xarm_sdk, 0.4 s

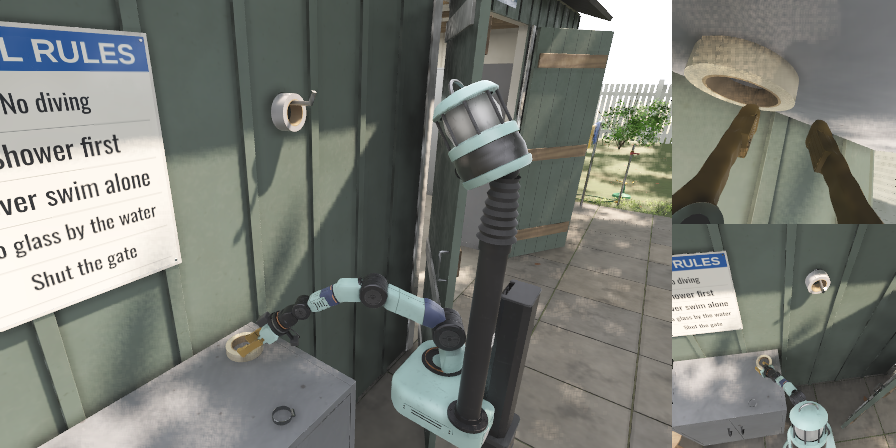R 545 281 961, 66 38 -65, -50 87 0, 46. Camera -244 852 1700, 58 -73 -36, -78 -62 0
arm.set_servo_cartesian([544.6, 280.8, 960.5, 179.6, 49.8, -150.4])
arm.set_gripper_position(395)

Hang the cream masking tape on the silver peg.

arm.set_servo_cartesian([553.5, 284.8, 948.3, 179.6, 49.8, -150.4])
